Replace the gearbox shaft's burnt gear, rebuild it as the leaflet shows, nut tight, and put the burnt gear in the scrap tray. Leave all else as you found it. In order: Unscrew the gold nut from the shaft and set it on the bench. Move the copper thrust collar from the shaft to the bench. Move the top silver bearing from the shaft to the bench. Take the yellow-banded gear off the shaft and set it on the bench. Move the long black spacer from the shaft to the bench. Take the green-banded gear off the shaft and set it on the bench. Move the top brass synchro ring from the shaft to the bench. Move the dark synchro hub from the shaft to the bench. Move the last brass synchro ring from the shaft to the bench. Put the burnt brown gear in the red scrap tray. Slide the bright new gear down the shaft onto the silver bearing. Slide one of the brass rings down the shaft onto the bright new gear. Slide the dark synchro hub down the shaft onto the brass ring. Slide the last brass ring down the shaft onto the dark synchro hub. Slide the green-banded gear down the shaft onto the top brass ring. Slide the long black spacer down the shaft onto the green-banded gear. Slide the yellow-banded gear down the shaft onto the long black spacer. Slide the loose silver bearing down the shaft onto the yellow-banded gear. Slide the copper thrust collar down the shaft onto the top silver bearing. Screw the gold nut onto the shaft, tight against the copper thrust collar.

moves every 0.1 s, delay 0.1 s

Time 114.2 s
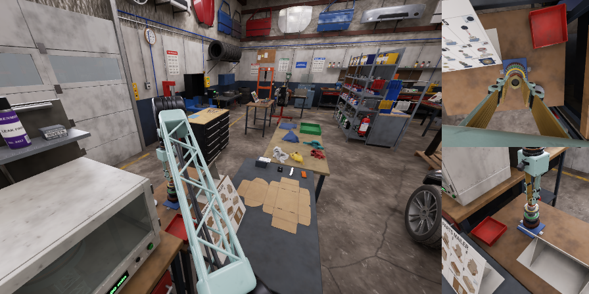C525 R406687507500600500444500417035e447543414

R500500501500458500500
R500500501500458500500
R500500501500458500500
R500500501500458500500
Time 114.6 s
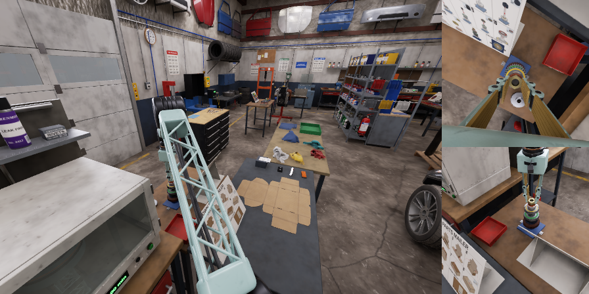C525 R406687507500600500503500400035e447543414

R500500501500458500500
R500500501500458500500
R500500501500458500500
R500500501500457500500
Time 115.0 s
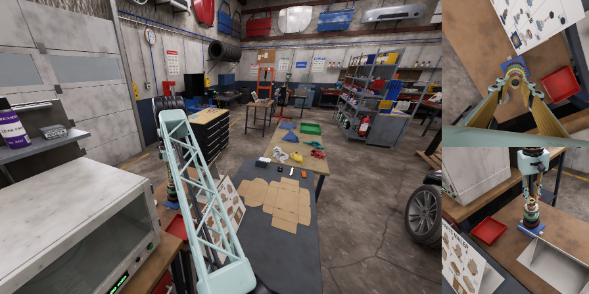C525 R406687507500600500560500420035e447543414

R500500501500458500500
R500500501500458500500
R500500501500458500500
R500500501500458500500
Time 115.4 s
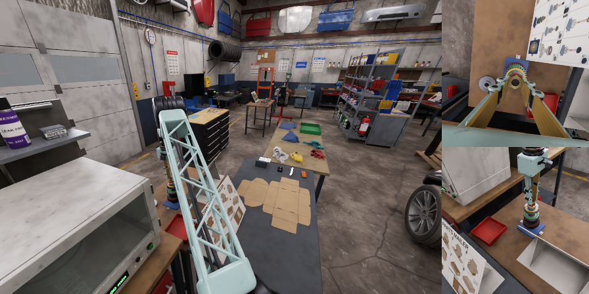C525 R406687507500600500595500470035e447543414

R500500501500462500516
R500500501500477500500
hold
R500500500500499500500
